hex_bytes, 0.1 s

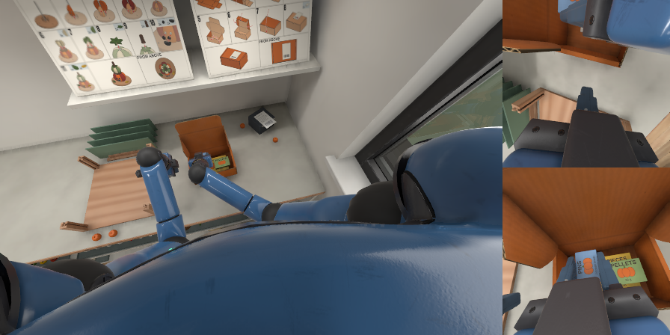R -241 717 418, -21 67 71, 96 0 28, 41. L -359 708 339, -7 97 25, 28 26 -93, 0. Base. Camera 830, 0 89 45, 100 0 0

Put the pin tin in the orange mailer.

7C780083780080080099F800800800800800800FFF800800800
